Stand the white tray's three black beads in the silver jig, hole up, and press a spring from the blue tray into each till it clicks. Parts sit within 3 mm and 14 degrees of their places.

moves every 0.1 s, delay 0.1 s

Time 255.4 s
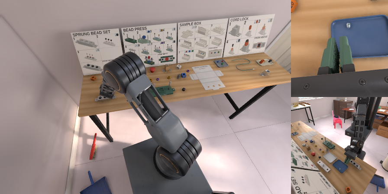C555 R438663391480561576597500526006e485566317

R483491469492500498500
R486497472492499499500
R490502479493500499500
R493506486495500498500
R496509493497500498500
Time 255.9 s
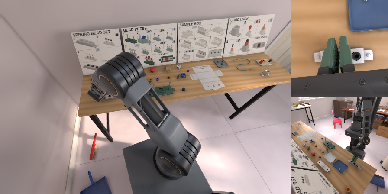C555 R430660376482572567597501526006e484561309

R499510498
R501507500
R501503500
hold
hold
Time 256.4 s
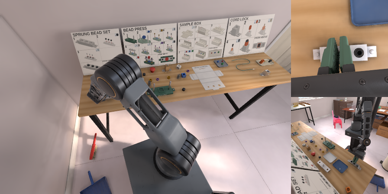C555 R430664375482573566597500526006e482562309

R500503501
R500506501
R500506500
R501504500
R500502500
R500502501
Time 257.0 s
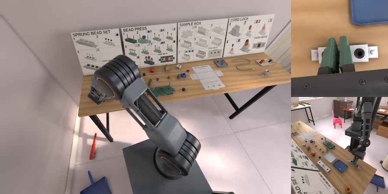C555 R430666375482573566597500526006e482564310

R500501500505500502500
R501500499511500503500
R501500497513500503500
R500500497513500504500
R500500498508500503500
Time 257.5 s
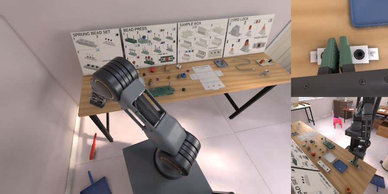C555 R430666375480564575597500526006e480565310

hold
hold
hold
hold
hold
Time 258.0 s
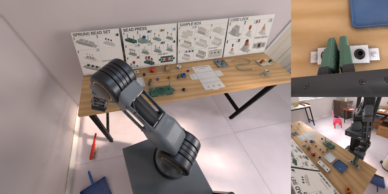C555 R430666374479558579597500526006e478566309

hold
R500500500500500500507
hold
hold
hold
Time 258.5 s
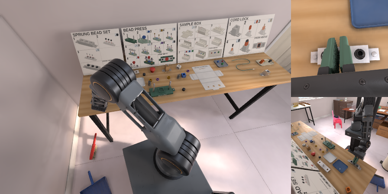C555 R430666374479558579597500526006e478566309

hold
hold
R500499500
R500496500
R500495500500500500495
R500496500
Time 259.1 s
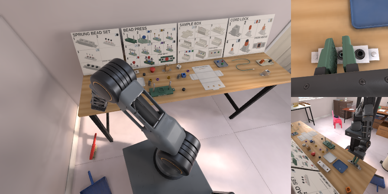C555 R430665374479558579597500526013e479566309

R500499500
R500500500500500500497
R500500500500500500497
hold
R501501500
